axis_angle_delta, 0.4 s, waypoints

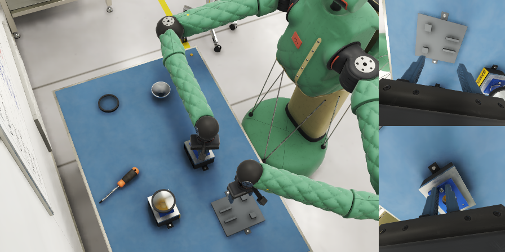R 718 159 77, 0 0 -100, 90 -43 0, 15. L 715 414 172, 0 0 -100, 100 -9 0, 67. Base. Camera 1253 829 1766, -28 -41 -87, -87 49 5

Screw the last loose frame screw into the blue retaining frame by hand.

right position: 0.0 0.0 0.0; rotation: -0.09 -0.13 -0.99 0.3; gripper: 0.4
left position: 0.0 0.0 0.0; rotation: 0.86 0.47 -0.21 0.1
base: 0.0 0.0 0.0
